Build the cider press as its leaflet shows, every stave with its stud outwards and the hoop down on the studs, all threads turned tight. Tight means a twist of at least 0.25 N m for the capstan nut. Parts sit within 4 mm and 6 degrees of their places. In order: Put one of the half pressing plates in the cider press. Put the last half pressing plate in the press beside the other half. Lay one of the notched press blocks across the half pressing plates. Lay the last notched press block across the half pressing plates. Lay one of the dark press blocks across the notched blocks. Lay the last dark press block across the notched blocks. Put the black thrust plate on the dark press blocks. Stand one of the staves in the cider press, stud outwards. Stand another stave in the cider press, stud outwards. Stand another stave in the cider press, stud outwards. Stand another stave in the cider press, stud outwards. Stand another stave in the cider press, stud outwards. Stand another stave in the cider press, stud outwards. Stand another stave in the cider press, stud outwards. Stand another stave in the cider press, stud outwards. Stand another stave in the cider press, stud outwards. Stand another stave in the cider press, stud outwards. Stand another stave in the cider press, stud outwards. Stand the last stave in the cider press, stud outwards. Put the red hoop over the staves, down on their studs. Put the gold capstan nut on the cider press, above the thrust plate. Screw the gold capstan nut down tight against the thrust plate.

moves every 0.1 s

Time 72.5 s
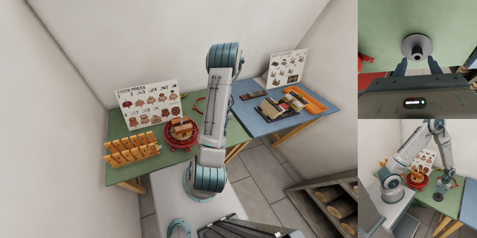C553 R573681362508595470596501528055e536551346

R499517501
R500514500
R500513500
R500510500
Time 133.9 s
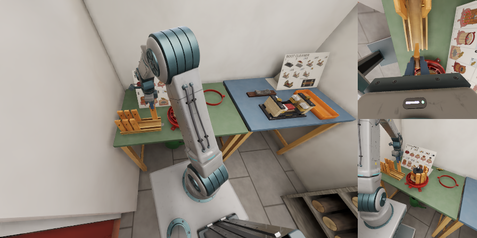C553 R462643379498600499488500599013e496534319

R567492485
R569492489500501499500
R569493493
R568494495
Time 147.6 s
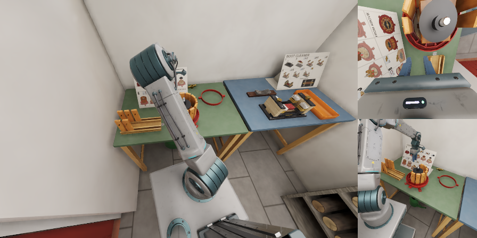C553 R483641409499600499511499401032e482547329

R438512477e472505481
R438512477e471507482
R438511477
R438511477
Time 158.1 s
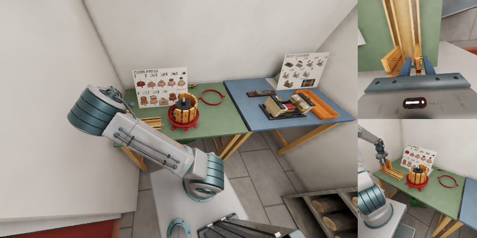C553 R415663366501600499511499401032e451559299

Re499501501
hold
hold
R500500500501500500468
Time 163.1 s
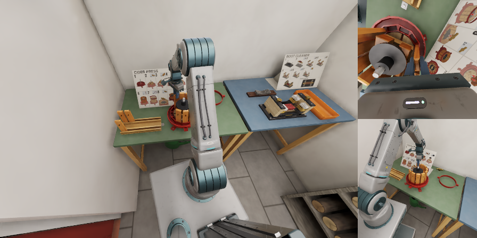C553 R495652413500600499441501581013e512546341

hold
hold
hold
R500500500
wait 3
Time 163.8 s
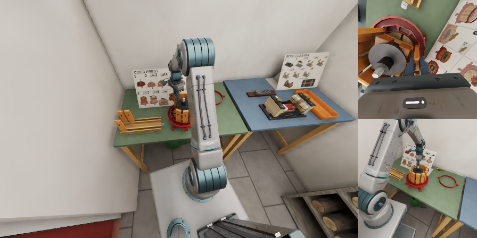C553 R495652413500600499441501581013e512546341

R500500500500500500512
hold
hold
hold
hold
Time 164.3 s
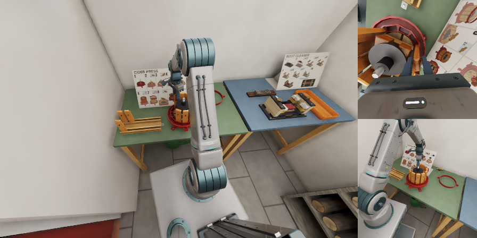C553 R495652413500600499441501581025e512546341

hold
R500488500
R498476499
R490469496500500501500
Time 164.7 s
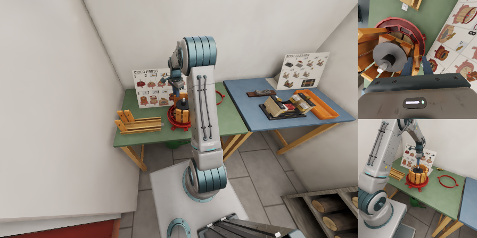C553 R495646413499600499441500581025e513544339

R479472492
R462482488
R447493483500502500507
R438503479500506500500
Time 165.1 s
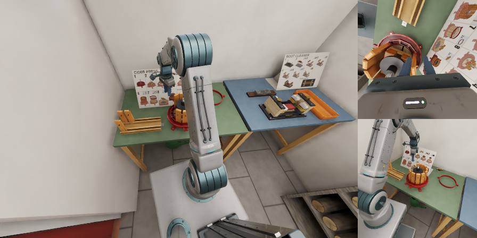C553 R481640408499600499441500581032e508541335

R437508479500511500500
R437511479500515500500
R437512480500516500500
R437511479500516500500
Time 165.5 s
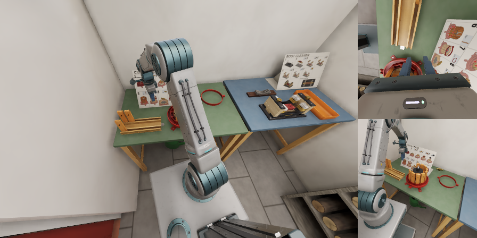C553 R452645399499600499460501592032e495544333

R438511479500516500500
R438511479500516500500e461515493
R438511479500516500500
R440511480500514500500
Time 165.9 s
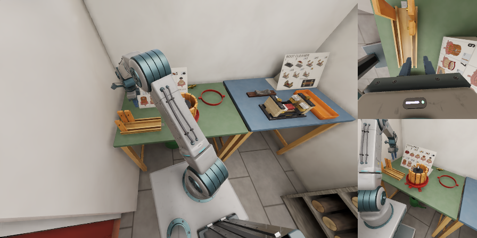C553 R430649391500600499479501598032e480550331

R446510482500510500500
R458508486500505501500
R471505490500502501500
R486502495
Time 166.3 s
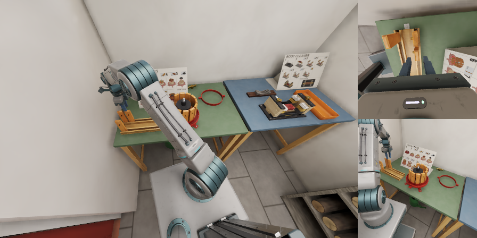C553 R411652385500600499489501599032e470557329

hold
hold
hold
R500500500
R500501500
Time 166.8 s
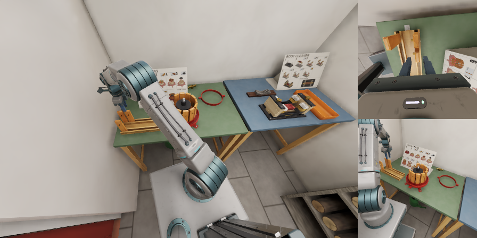C553 R411652385499600499489501599032e469558329

R501507500
R502514500500500499500
R501518500
R500517500
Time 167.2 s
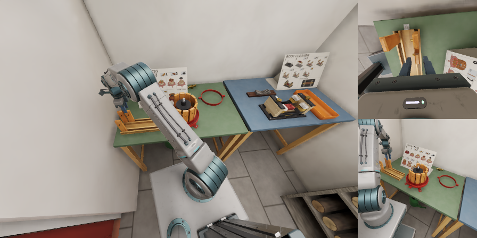C553 R411657385500600499489501599032e468560330

R500515500
R501512500
R501510500
R500507500
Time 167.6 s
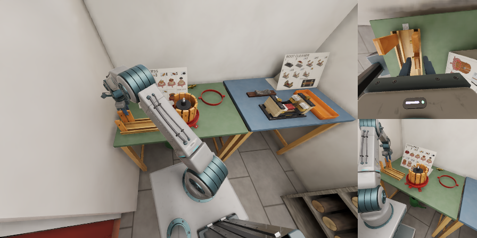C553 R412662385500600499489501599032e467562331

R500504500
hold
hold
R500500500500500500468
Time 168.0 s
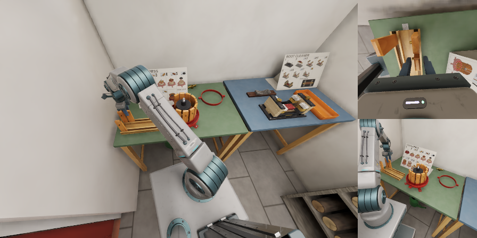C553 R412663385500600499489501599032e467562331

hold
hold
hold
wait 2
R500488500
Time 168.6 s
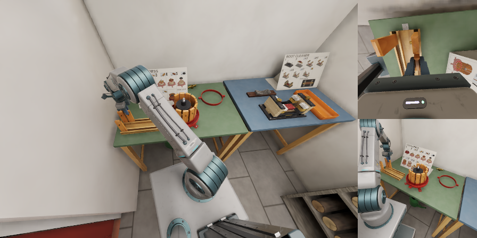C553 R411663385500600499489501599013e467562331

R502477500
R510470500500502501500
R521472499500505500500
R538477500500513500500
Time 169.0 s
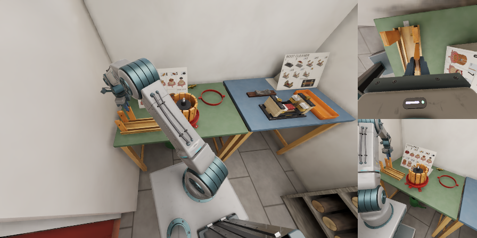C553 R415653385500600499492501600013e471556329

R552483499500520500500
R561487499499525500500e528470485
R563488499499527500500
R563489499499528499500
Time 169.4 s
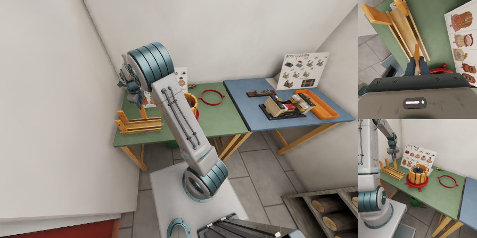C553 R441647384499600499529501596013e482543323

R563490499500527499500
R563490500500527499500
R563490499500527499500
R562489499499527500500
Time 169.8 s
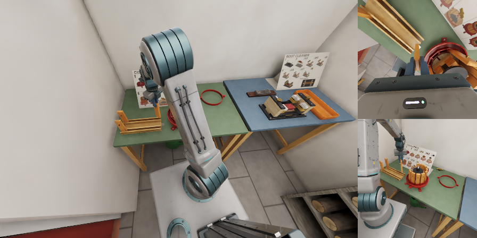C553 R467643384500600499563501578013e493535317

R561489499499526500500
R556492499500520500500
R547496499500512499500
R532503499500506499500
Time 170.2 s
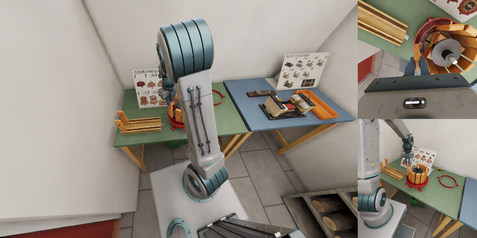C553 R488640383500600499580501560013e502530314

R517509500
R506509500
hold
hold
R500499500
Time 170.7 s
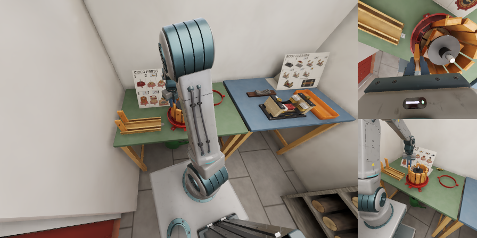C553 R490643383500600499580500559013e503530315

R500500500
R501506501
R502513501
R502517501
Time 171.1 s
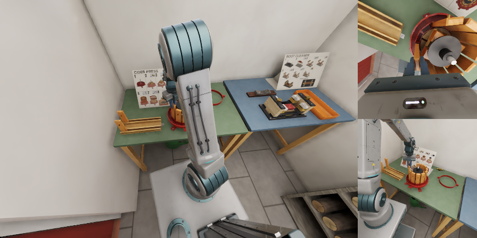C553 R491645383500600499580500559013e503531316

R501518500
R500516499
R500513500
R500507500
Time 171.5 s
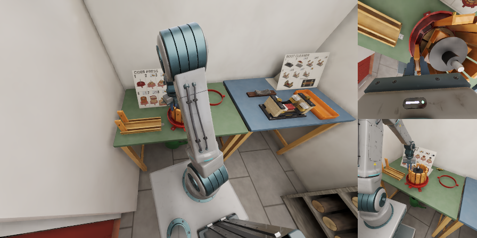C553 R491652383500600499580500559013e501533319

hold
R500501500
hold
R500501500500500500512
hold
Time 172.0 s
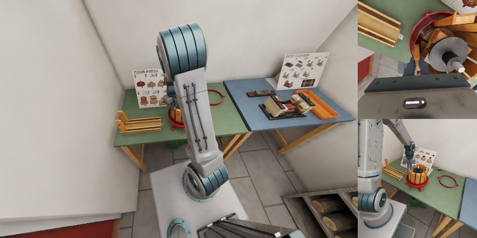C553 R491652383500600499580500559013e501533320

hold
hold
hold
hold
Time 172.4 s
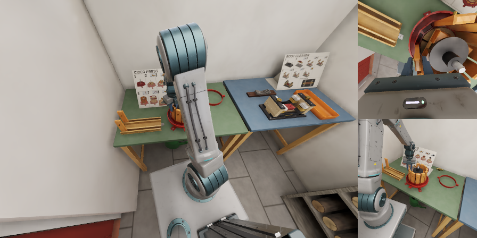C553 R491652383500600499580500559025e501534320

hold
R500486500
R498474500e503492485
R489468497e501491481
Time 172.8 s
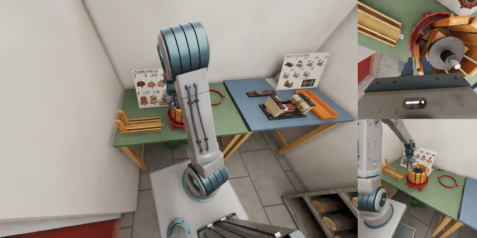C553 R491649383500600499580500559025e502532317

R477474494
R458484491500497500500
R444495488500493500507
R435505485500483500500
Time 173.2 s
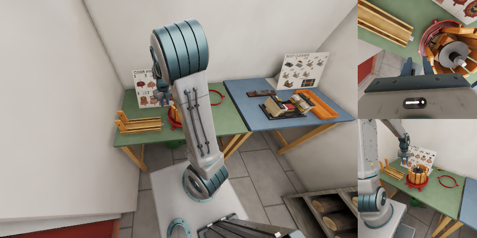C553 R479640381500600499579500562028e498531312

R434509486500474500500
R434511486500468501500
R434511485500467501500
R434512485500467500500
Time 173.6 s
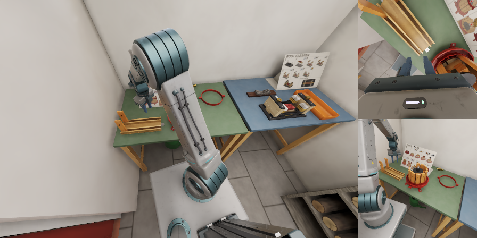C553 R449644374500600499546501589032e489535314

R434511485500467500500
R435511485500467501500e469520506
R435511485500469501500
R437511485500477501500
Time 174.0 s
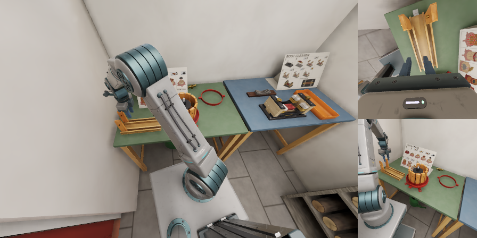C553 R422649368500600499502501600032e476543317

R442510487501486501500
R455507490501494501500
R469505493500498500500
R485502497
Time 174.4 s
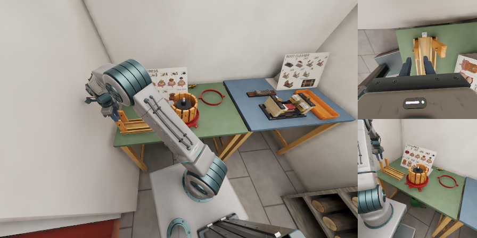C553 R403652364500600499489501599032e466552319

hold
hold
R501500500
R500502500
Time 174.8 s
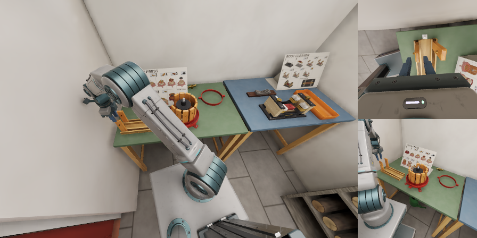C553 R402652364500600499489501599032e465553319

R501508500
R503514500
R503517500
R501516500
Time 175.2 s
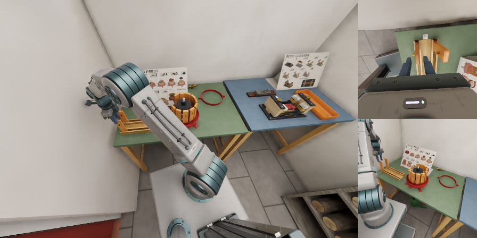C553 R402657364500600499489501599032e464554319

R500514500
R500513500
R500510500
R500507500
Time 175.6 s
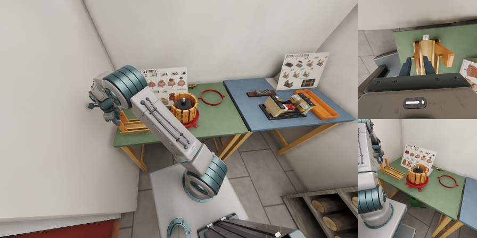C553 R402662364500600499489501599032e463557320

hold
R501501500
R501500500500500500468
hold
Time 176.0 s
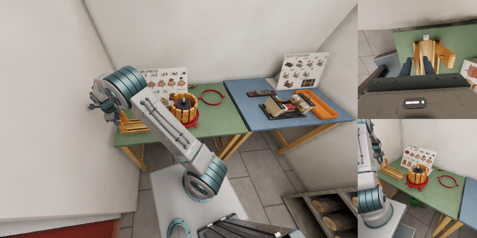C553 R402663364500600499489501599017e463557321

hold
hold
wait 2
R500486500
R502473501500501500500
